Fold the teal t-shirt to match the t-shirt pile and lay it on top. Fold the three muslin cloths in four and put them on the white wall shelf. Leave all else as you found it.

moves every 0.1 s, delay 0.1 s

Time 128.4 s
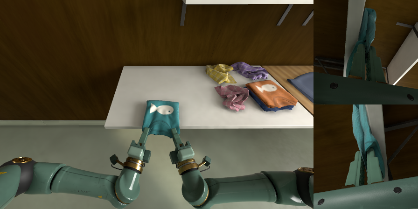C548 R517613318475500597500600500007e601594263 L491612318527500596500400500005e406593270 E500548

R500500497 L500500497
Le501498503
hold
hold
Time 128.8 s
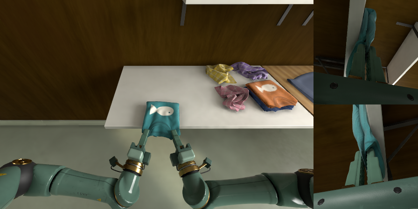C548 R517613317474500597500600500007e601594263 L491613317527500596500400500005e407593270 E500548

hold
L499497499501500501510
L499494497501500501533
L498493495502500500500
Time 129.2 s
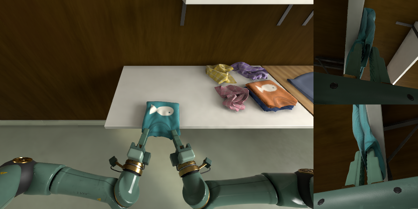C548 R517613317474500597500600500007e601594263 L490612316527499596501400499038e406593270 E500548

L498495494503500500513
L498498491504500500500
L498501490504500500511
L498503491504500500500
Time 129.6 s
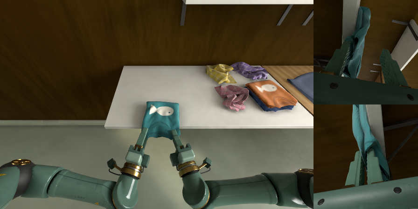C548 R517613317474500597500600500007e601594263 L489611313527495596501400494062e406594268 E500548

L499505495503500500508
L500508499503500500500
L501509503502500500504
L502507505501500500500
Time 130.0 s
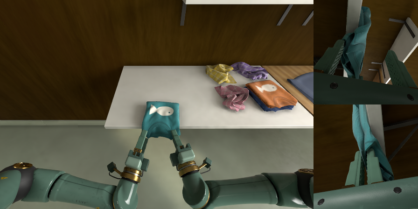C548 R517613317474500597500600500007e601594263 L489614313527491596501400490074e407595267 E500548

L502503506501500500500
L501500507
L501500508
L502500509
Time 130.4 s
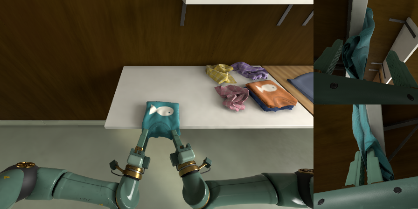C548 R517613317474500597500600500007e601594263 L490615316527490596501401489074e408595268 E500548

L502500509501500500500
L502499510
L502499510e503496508
L502499509
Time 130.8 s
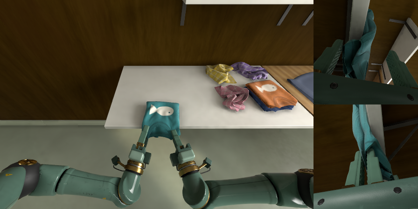C548 R517613317474500597500600500007e601594263 L491615320527489596500401488074e409594270 E500548

L501500507
L500500504
hold
hold
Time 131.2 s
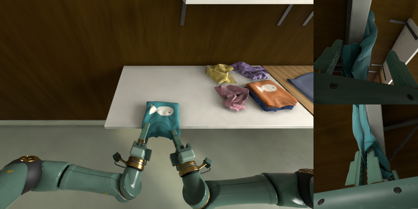C548 R517613317474500597500600500007e601594263 L491615322527489596501401488074e410594271 E500548

hold
L500501499501500500500
L499502498501500500503
L500502498
L500501500500500499500
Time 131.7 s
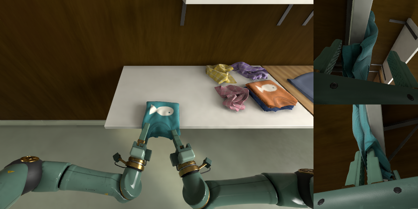C548 R517613317474500597500600500007e601594263 L491615322527488596501401488077e410594271 E500548

L501501502
L501500504
L501499505
L501499506
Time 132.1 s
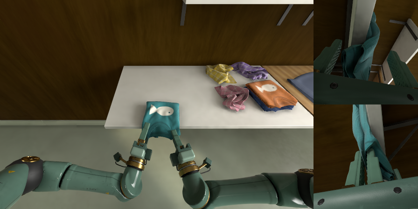C548 R517613317474500597500600500007e601594263 L491616323526488596500401488077e410594272 E500548

L501499504
L501499502500500500497
L501497500
L500495499
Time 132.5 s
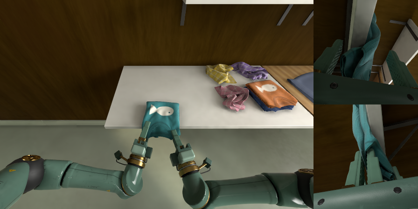C548 R517613317474500597500600500007e601594263 L492615324526488596500401488074e411594272 E500548

L500496498501500500500
L499498497502500500497
L499499495502500500500
L499498494502500500500
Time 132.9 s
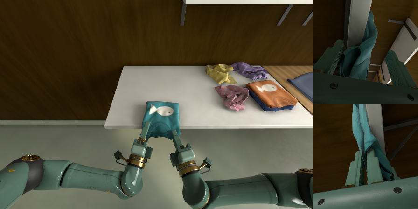C548 R517613317474500597500600500007e601594263 L492614323526486595500401486071e410594272 E500548

L499498494502500500500
L499498495501500500494
L499498496
L499497496501500500497
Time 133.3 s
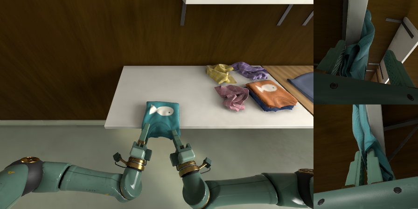C548 R517613317474500597500600500007e601594263 L491614321526485595500401484065e410594271 E500548

L499496496
L499495497500500500496
L499495498499500500500
L499496499498500500496
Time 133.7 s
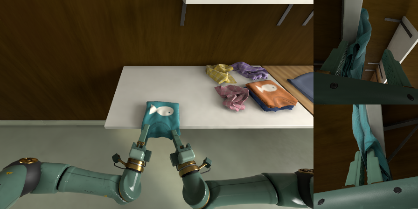C548 R517613317474500597500600500007e601594263 L491612320527485595500401484058e409594270 E500548

L499496499497500500500
L500495500497500500500
L500496500498500500500
L500497500498500500500
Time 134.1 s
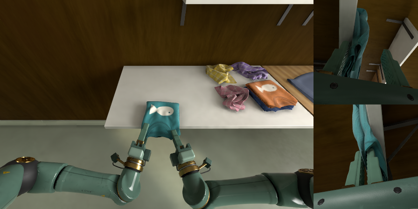C548 R517613317474500597500600500007e601594263 L491610320527489596500401488054e408593271 E500548

hold
L500499499500500500497
L500500499500500500497e500498503
Re499499503 L500500499500500500497
